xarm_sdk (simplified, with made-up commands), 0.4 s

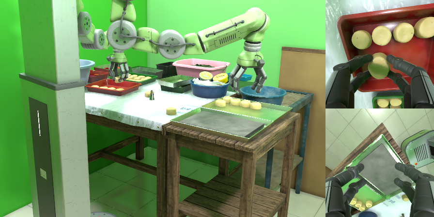R 440 -450 195, 6 12 -99, -88 47 0, 62, tips 18 -39 146, 18 39 146, -18 39 146, -18 -39 146. L 535 461 75, 0 0 -100, -17 99 0, 26, tips 18 21 146, 18 -22 146, -18 -21 146, -18 20 147. Base. Camera -756 -1250 530, 66 69 -28, 72 -69 1
right.set_servo_cartesian([440.5, -449.7, 195.4, -180.0, 7.7, -117.8])
right.set_gripper_position(417)
right.move_thumb(18.4, -39.0, 146.5)
right.move_index(18.4, 38.8, 146.3)
right.move_middle(-18.4, 38.8, 146.3)
right.move_ring(-18.4, -38.8, 146.3)
left.set_servo_cartesian([535.2, 461.2, 75.4, -179.7, 0.0, -170.3])
left.set_gripper_position(178)
left.move_thumb(18.4, 20.9, 146.4)
left.move_index(18.4, -21.5, 146.1)
left.move_middle(-18.4, -21.1, 146.2)
left.move_ring(-18.4, 20.4, 146.7)
base.move(0.0, 0.0, 0.0)

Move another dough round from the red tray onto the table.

right.set_servo_cartesian([440.1, -450.5, 195.2, -180.0, 7.9, -117.8])
right.set_gripper_position(420)
right.move_thumb(18.4, -39.3, 146.5)
right.move_index(18.4, 39.1, 146.3)
right.move_middle(-18.4, 39.1, 146.3)
right.move_ring(-18.4, -39.1, 146.4)
left.set_servo_cartesian([535.8, 380.7, 85.8, -179.8, -0.1, -170.1])
left.set_gripper_position(166)
left.move_thumb(18.4, 20.0, 145.7)
left.move_index(18.4, -21.0, 146.6)
left.move_middle(-18.4, -20.8, 146.7)
left.move_ring(-18.4, 20.0, 146.3)
